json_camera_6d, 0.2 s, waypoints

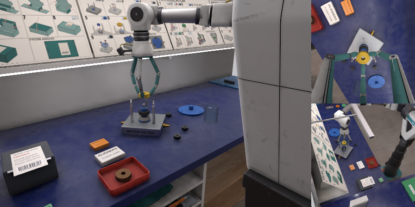R -46 -40 839, 3 94 34, 18 -34 92, 38, tips 0 -25 199, 21 13 199, -22 13 199. Base. Camera 408, -2 -94 -35
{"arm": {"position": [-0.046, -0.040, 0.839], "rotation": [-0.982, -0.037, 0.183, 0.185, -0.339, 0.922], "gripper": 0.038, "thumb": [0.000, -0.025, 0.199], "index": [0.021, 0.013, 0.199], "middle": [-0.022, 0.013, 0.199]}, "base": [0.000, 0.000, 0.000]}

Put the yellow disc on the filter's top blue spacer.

{"arm": {"position": [-0.048, -0.018, 0.849], "rotation": [-0.983, -0.047, 0.179, 0.184, -0.344, 0.921], "gripper": 0.023, "thumb": [0.000, -0.014, 0.196], "index": [0.006, 0.002, 0.194], "middle": [-0.006, 0.005, 0.194]}, "base": [0.000, 0.000, 0.000]}
